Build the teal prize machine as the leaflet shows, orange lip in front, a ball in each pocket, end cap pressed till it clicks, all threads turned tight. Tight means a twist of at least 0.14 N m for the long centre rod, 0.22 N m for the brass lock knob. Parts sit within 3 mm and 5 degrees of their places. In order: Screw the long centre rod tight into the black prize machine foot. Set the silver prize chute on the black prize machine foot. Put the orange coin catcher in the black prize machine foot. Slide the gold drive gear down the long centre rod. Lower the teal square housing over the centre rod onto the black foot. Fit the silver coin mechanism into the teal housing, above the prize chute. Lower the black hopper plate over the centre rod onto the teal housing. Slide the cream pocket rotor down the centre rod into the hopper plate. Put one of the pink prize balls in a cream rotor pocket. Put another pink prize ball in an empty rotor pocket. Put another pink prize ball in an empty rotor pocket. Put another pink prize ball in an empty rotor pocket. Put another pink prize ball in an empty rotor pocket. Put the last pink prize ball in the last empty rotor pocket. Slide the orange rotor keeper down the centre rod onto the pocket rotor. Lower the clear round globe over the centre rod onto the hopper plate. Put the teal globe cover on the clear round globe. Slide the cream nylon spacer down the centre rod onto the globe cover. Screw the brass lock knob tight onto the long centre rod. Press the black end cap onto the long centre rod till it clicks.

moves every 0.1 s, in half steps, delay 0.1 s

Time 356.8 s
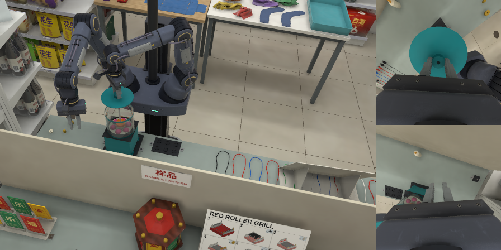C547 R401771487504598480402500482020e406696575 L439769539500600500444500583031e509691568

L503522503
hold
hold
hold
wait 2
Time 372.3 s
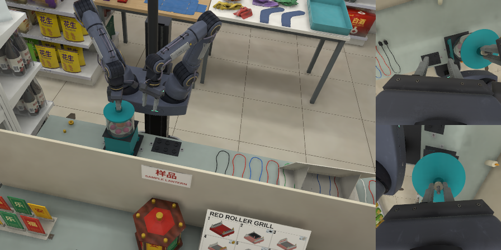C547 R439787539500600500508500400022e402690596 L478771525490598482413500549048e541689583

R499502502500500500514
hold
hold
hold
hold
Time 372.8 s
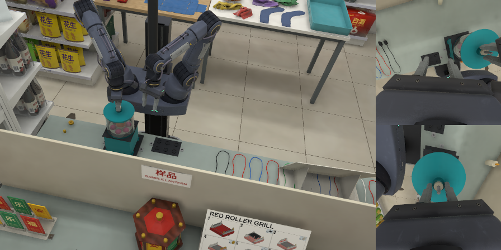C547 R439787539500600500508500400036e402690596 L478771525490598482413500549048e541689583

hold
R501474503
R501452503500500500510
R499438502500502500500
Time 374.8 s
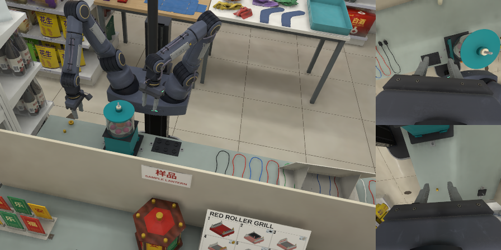C547 R381815549500600500473500404046e390694595 L478771525490598482413500549048e541689583

R442562567500514500500
R445562570500514500500
R445562570499514502500
R448564569499514502500
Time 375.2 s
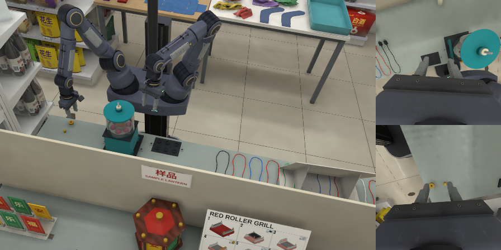C547 R368829563501600500463500407046e383698590 L478771525490598482413500549048e541689583

R451568568500514500500
R461570553500514500500
R473570536499512502500
R485560520
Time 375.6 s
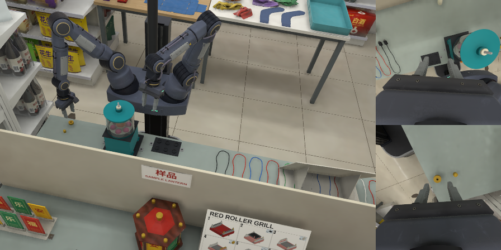C547 R359845575501600500454500411046e369709586 L478771525490598482413500549048e541689583

R497544507
R501522503500502500500
hold
hold
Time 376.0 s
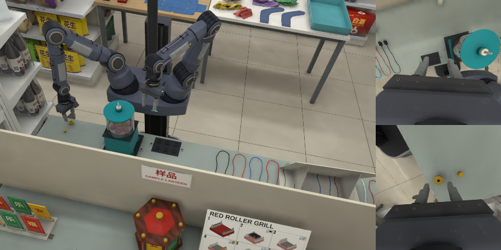C547 R359851576501600500453500412046e365715583 L478771525490598482413500549048e541689583

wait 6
R502498501
hold
hold
R502514501
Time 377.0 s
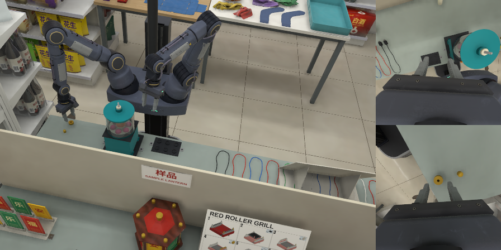C547 R359851575501600500453500412046e365715583 L478771525490598482413500549048e541689583

R504528502501498503500
R502536501
R502538501
R502532501
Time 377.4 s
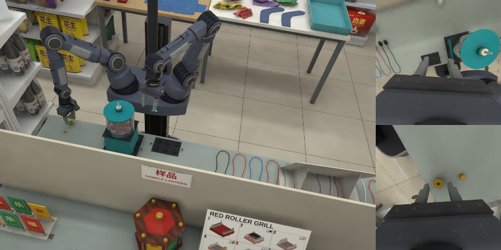C547 R359859575500600500453500412046e361722577 L478771525490598482413500549048e541689583

R502520501
R502510501
hold
hold
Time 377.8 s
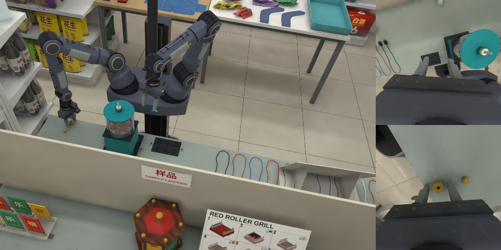C547 R359862575500600500453500412046e360725575 L478771525490598482413500549048e541689583

R501498503500500500460
R501498503500500500460
R502498501500500500460
R502498501
R502498501500500500462
hold
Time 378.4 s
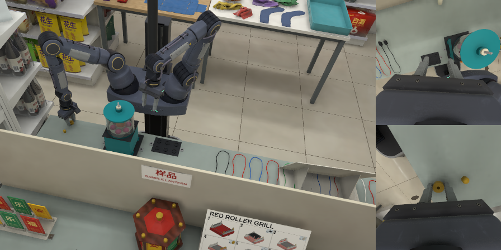C547 R359862575500600500453500412029e360725576 L478771525490598482413500549048e541689583

hold
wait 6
R501476503
R501452503500498500500
R504430502500482500500
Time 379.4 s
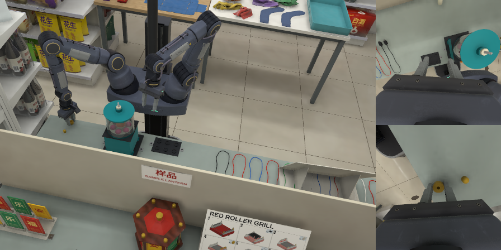C547 R359859575500600500453500411029e362720578 L478771525490598482413500549048e541689583

R505414498500464500500
R518408493500454500500e563422551
R534406487500448500500
R551410479500446500500
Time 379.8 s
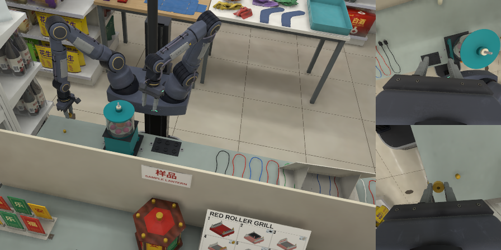C547 R361841574500600500479500402029e375704590 L478771525490598482413500549048e541689583

R561416474500444500500
R567422472501446498500
R569424471501446498500
R573424469500444500500
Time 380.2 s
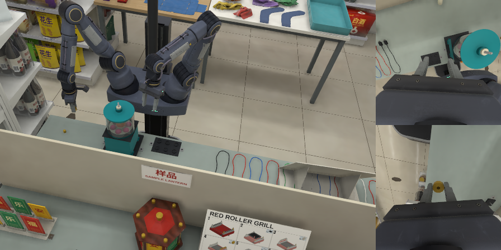C547 R374822568500600500520500402029e388693604 L478771525490598482413500549048e541689583

R573428469500446500500
R573430469501446498500
R574430467499444497500
R575430468499446497500
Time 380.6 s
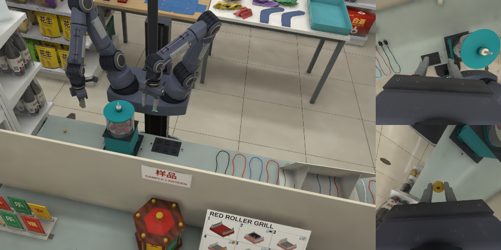C547 R390807561499600500558501419029e393691616 L478771525490598482413500549048e541689583

R576428466501446498500
R576430466501446498500
R577432464501444498500
R579432465501444498500
